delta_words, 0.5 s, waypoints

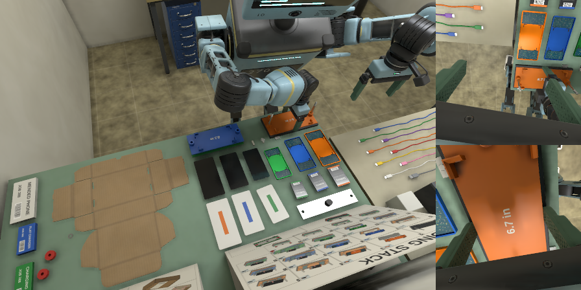R 304 842 647, 0 100 -1, -30 0 95, 91. L 486 587 550, 0 100 0, -99 0 -15, 110. Base. Camera 867, 0 85 52, 100 0 0

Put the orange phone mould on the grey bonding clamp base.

R up 1 tipaway 0 open 15 L right 0 B500500500
